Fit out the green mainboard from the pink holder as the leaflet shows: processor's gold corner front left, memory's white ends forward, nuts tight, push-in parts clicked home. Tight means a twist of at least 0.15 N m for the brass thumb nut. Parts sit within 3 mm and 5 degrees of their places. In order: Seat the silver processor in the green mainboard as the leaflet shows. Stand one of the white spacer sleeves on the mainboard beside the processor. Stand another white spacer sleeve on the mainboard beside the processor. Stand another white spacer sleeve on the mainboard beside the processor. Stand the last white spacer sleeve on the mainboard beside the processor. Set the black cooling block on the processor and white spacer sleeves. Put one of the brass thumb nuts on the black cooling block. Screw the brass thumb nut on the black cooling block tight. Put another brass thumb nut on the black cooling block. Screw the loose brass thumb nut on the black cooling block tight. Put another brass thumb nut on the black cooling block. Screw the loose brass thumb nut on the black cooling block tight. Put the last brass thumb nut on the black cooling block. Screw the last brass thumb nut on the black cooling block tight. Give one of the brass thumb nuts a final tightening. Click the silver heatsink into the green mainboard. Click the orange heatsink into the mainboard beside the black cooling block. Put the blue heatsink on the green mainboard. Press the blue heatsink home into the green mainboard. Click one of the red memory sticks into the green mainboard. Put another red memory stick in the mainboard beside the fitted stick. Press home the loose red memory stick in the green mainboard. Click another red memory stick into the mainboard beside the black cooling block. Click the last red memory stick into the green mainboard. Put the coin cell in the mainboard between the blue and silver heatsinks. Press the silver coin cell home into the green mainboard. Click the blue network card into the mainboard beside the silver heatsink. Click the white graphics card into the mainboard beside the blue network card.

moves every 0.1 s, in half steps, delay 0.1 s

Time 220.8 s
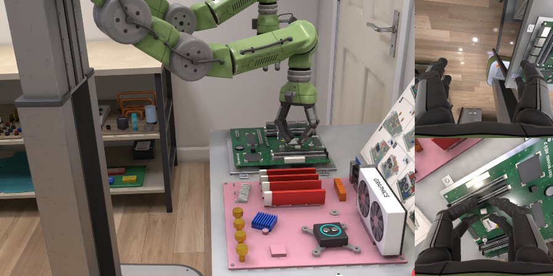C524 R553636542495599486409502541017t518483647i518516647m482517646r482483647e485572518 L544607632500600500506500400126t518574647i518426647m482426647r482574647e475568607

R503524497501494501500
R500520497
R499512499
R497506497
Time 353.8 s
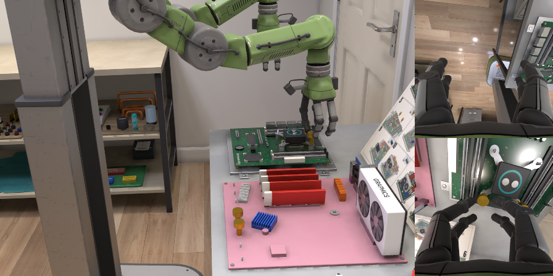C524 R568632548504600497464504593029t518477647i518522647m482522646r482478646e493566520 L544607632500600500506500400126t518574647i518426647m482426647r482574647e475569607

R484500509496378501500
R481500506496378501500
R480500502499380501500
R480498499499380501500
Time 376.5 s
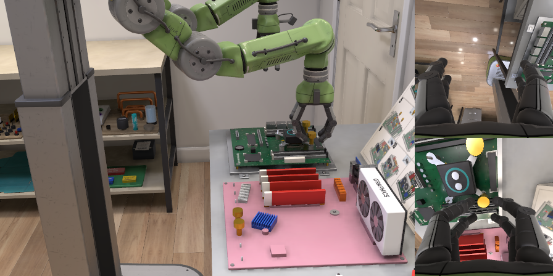C524 R563633542500600498600500490029t518478646i518522647m482521647r482478646e491571517 L544607632500600500506500400126t518574647i518426647m482426647r482574647e475569607

hold
R501498499500478500500m500501500
R504498499500454500500
R508496500500426500500
R510498502497412500500
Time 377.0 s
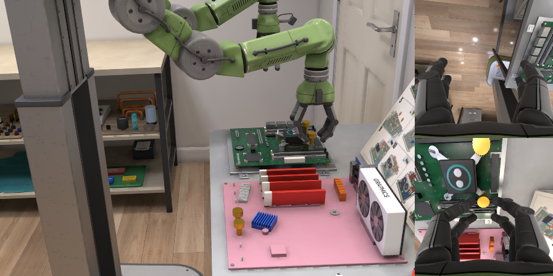C524 R564633542500600498600500505028t518478646i518522647m482522647r482478647e491570517 L544607632500600500506500400126t518574647i518426647m482426647r482574647e475569607

R508498503497436500500
R503498500
hold
R497498497
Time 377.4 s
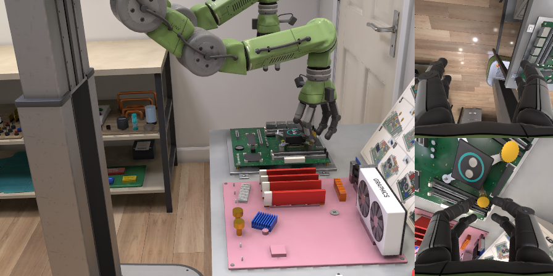C524 R566633542501600497589501547028t518478646i518522647m482522647r482478647e493569518 L544607632500600500506500400126t518574647i518426647m482426647r482574647e475569607

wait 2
Rt500504500i500495500m500494500r500506500
hold
Rt500504500i500495500m500494499r500506499
Rt500504500i500495500m500494499r500506499
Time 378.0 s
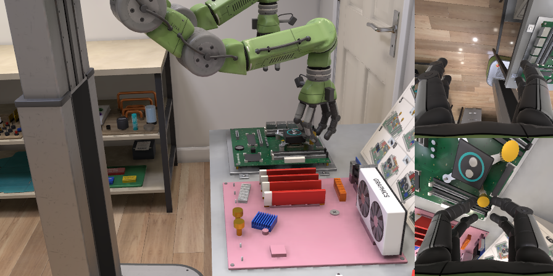C524 R566633542501600497589501546021t518481646i518518647m482517647r482482647e493569517 L544607632500600500506500400126t518574647i518426647m482426647r482574647e475569607

Rt500499500i500499500m500494500r500506500
Rt500499500
Rm500495500r500505500
Rm500495500r500505500
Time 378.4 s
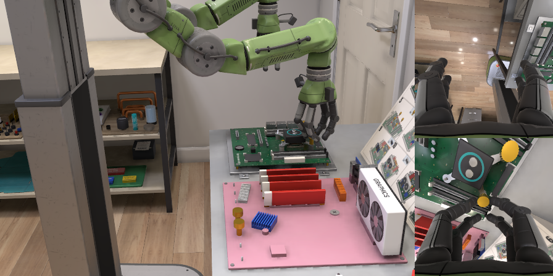C524 R566633542501600497589501546021t518481647i518518647m482512647r482488647e493569517 L544607632500600500506500400126t518574647i518426647m482426647r482574647e475569607

Rm500495500r500505500
Rm500495500r500505500
Rt500512496i500483493m500485492r500515492
Rt500524489i500467482m500470480r500530480
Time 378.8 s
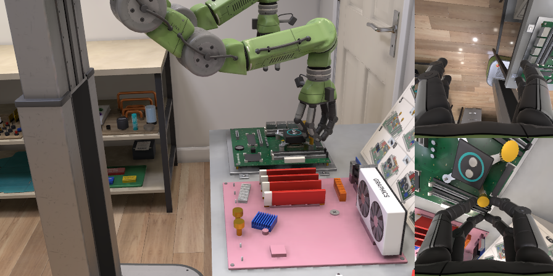C524 R566633542501600497589501546021t518481647i518518647m482507647r482493647e493569517 L544607632500600500506500400126t518574647i518426647m482426647r482574647e475569607

Rt500531483i500457471m500461468r500539468
Rr500538470
Rt500530483i500457472m500462470r500538470
hold
R497496497501512499500
R493498495501532499500
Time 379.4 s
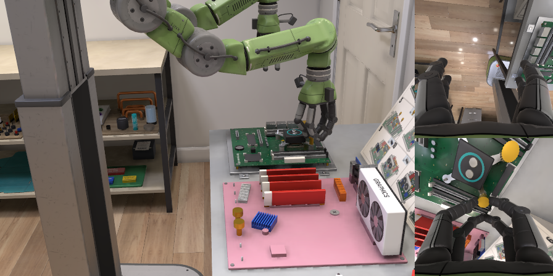C524 R566633542501600497589501546015t518484646i518515646m482504645r482495645e492569517 L544607632500600500506500400126t518574647i518426647m482426647r482574647e475569607

R490498495503560500500
R485498495503588500500
R486498497503580500500
R490498498501546499500
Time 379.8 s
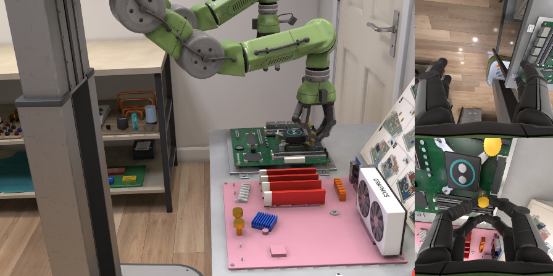C524 R564633542500600498600500509015t516484646i518515646m482504645r482495645e491570517 L544607632500600500506500400126t518574647i518426647m482426647r482574647e475569607

hold
hold
hold
Rt502516493i500477489m500478487r500522487
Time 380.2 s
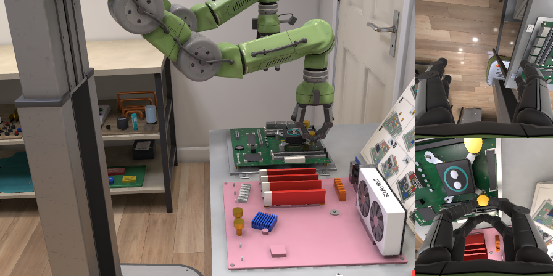C524 R563633541500600498599500489014t516484646i518514646m482504645r482495645e490571516 L544607632500600500506500400126t518574647i518426647m482426647r482574647e475569607

Rt500501500i500499500m500499500r500501500
Rt500499500i500501500m500501500r500499500
Rt500499500i500501500m500501500r500499500
Rt500499499i500501499m500501499r500499499
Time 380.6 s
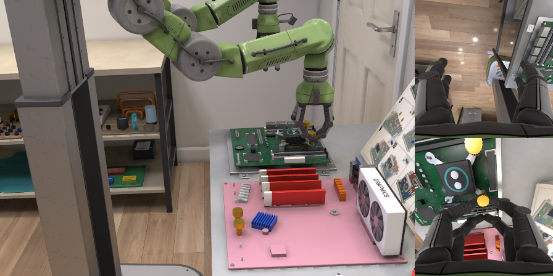C524 R563633541500600498599500489019t516482646i518517646m482507646r482493646e490571516 L544607632500600500506500400126t518574647i518426647m482426647r482574647e475569607

Rt500498499i500501499m500502499r500498499
Rt501493500i500506500m500510500r500490500
Rt502493501i500507501m500513501r500487501
Rt502497501i500504501m500512501r500489501
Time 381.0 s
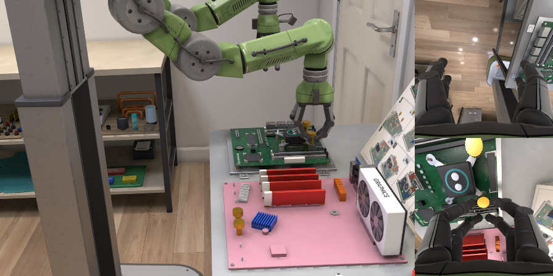C524 R563633542500600498599500489028t516477646i518520646m482512645r482487645e490571516 L544607632500600500506500400126t518574647i518426647m482426647r482574647e475569607

Rt502501501i500500501r500493501
Rt501503500i500499500
hold
hold
R501498499500478500500
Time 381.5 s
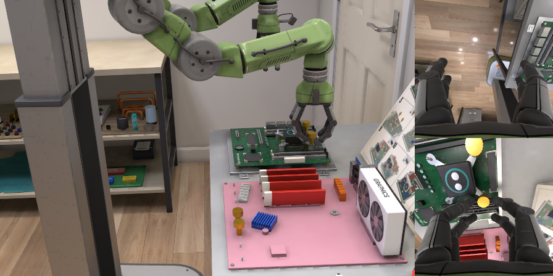C524 R563633542500600498599500489029t518477646i518522647m482522646r482478647e490571516 L544607632500600500506500400126t518574647i518426647m482426647r482574647e475569607

R504498499499452501500
R510496502499422501500
R511498503497410500500
R508496500499436499500
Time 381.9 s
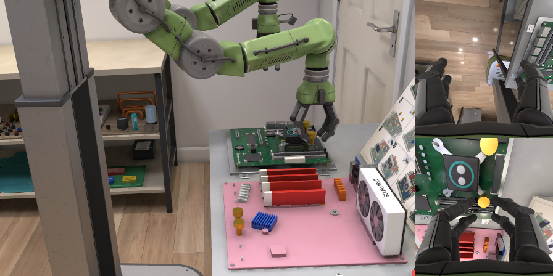C524 R565633542500600498596501528029t518478646i518522647m482522646r482478647e492569517 L544607632500600500506500400126t518574647i518426647m482426647r482574647e475569607

R501498499500474500500
R499498499
hold
Rt500502500i500497500m500498500r500503500
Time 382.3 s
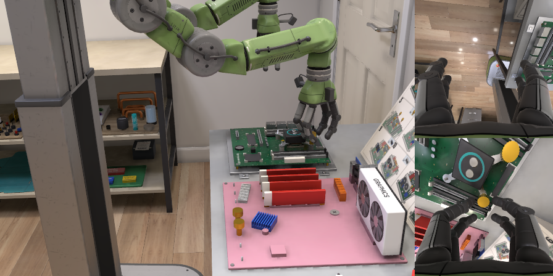C524 R566633542501600497588501547029t518478646i518522647m482522646r482478647e493569517 L544607632500600500506500400126t518574647i518426647m482426647r482574647e475569607

Rt500505500i500495500m500496500r500505500
Ri500495500m500496500r500505500
Rt500504500i500495500m500496500r500505500
Rt500499500i500495500m500496500r500505500
Rt500499500i500499500m500496500r500505500
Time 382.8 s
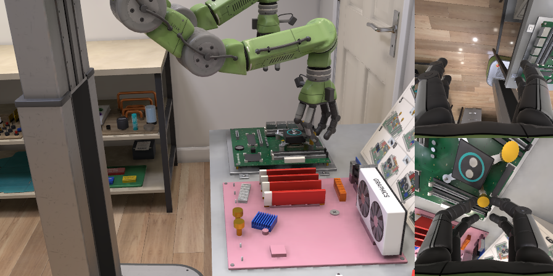C524 R566633542501600497589501546020t518482647i518517647m482517646r482484647e493569517 L544607632500600500506500400126t518574647i518426647m482426647r482574647e475569607

Rm500496500r500505500
Ri500500499m500496500r500505500
Rm500496500r500505500
Rm500496500r500505500
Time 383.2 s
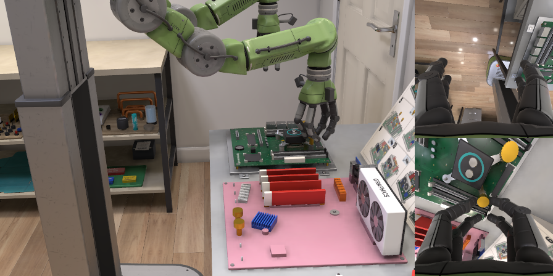C524 R566633542501600497589501546021t518481647i518517647m482513646r482489647e493569517 L544607632500600500506500400126t518574647i518426647m482426647r482574647e475569607

Rm500495500r500505500
Rm500495500
Rm500495500
Rt500506498i500492497m500493496r500509496
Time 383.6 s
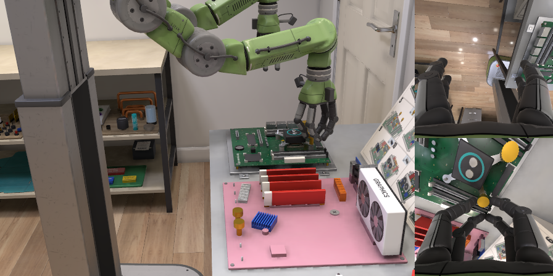C524 R566633542501600497589501546021t518481647i518518647m482508647r482494647e493569517 L544607632500600500506500400126t518574647i518426647m482426647r482574647e475569607

Rt500518493i500475489m500477486r500525485
Rt500528485i500461477m500464473r500538471
Rt500530483i500458473m500461470r500541467
hold
R497496497500504500500m500461471
R496496496501522499500
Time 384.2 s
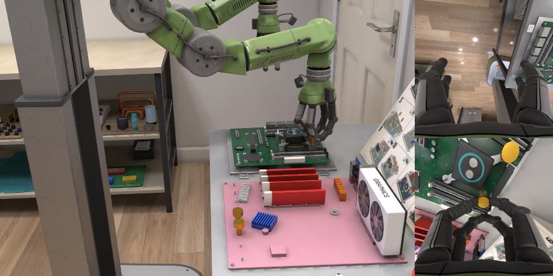C524 R566633542501600497589501546015t518484645i518515646m482506645r482497646e492569517 L544607632500600500506500400126t518574647i518426647m482426647r482574647e475569607

R493498495501544499500
R487498495501574499500
R485498495503590500500
R489498497503566500500
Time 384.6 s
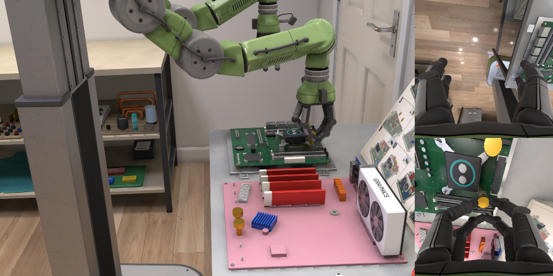C524 R564633542500600498600500510015t517484645i518515646m482506645r482497646e491570517 L544607632500600500506500400126t518574647i518426647m482426647r482574647e475569607

hold
hold
R496498493500502500500
hold
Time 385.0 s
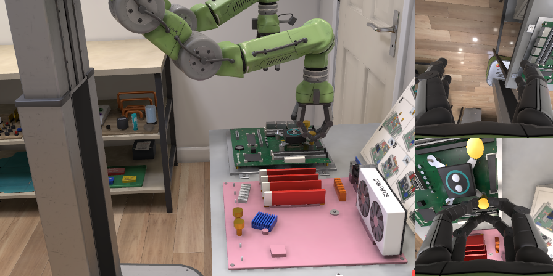C524 R563633542500600499599500490014t517485645i518515646m482506645r482497646e490571517 L544607633500600500506500400126t518574647i518426647m482426647r482574647e475569607

Rt501522489i499468482m500469480r500532478
Rt501508497i500488495m500488494r500512494
Rt500499500i500500501m500500501r500499500
Rt500499500i500501500m500501500
Rt500499500i500501500m500501500r500499500
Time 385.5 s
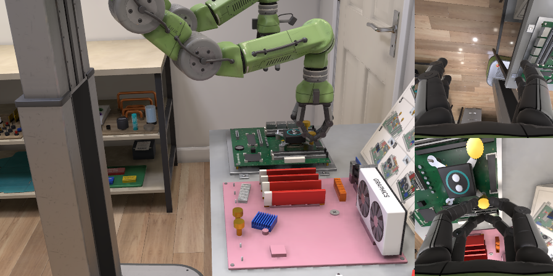C524 R563633542500600499599500489017t517483646i518516646m482507646r482495646e490571516 L544607633500600500506500400126t518574647i518426647m482426647r482574647e475569607

Rt500499499i500501499m500502499r500499499
Rt500494500i500504500m500507500r500494500
Rt501492501i500506500m500512501r500488500
Rt501495501i500505500m500511501r500486501
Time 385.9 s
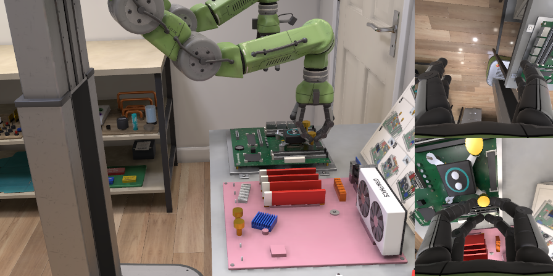C524 R563633541500600499599500489023t517480645i518519646m482510645r482492646e490571516 L544607632500600500506500400126t518574647i518426647m482426647r482574647e475569607

R499498499t501499500i500501500
R499498499t501502500m500504500
Rt500503500
hold
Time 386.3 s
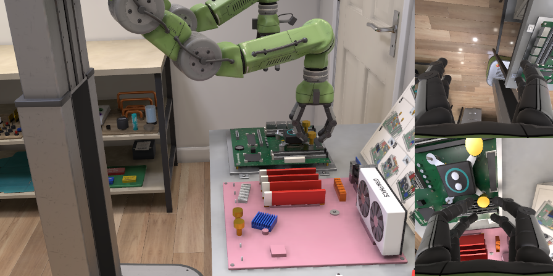C524 R563633541500600499599500489031t518476646i518523646m482521646r482479647e490571516 L544607632500600500506500400126t518574647i518426647m482426647r482574647e475569607

hold
hold
R496482496t500498500i500501500m500502500r500498499e500514500
R492466488500498500500e496514496
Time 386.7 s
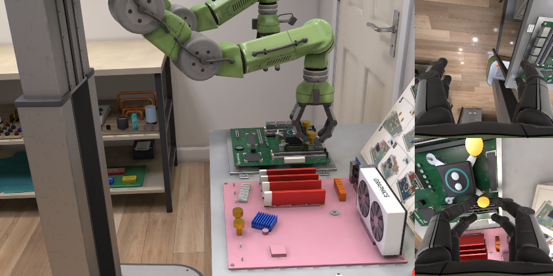C524 R563633542500600499599500489028t518478646i518522646m482522646r482478647e490571516 L544607632500600500506500400126t518574647i518426647m482426647r482574647e475569607

R480460469500494500500r500498500e485516487
R470462446500488500500i500501500
R454478423500480500500
R449488409500474500500
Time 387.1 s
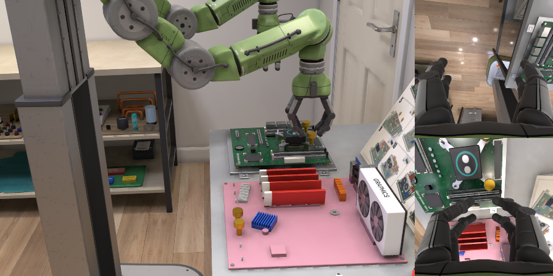C524 R559625534501600499600499495031t518476646i518523646m482524646r482476647e486575513 L544607632500600500506500400126t518574647i518426647m482426647r482574647e475569607

R445498401499472501500
R448500401499470501500
R446502403499466501500
R448502404497464500500
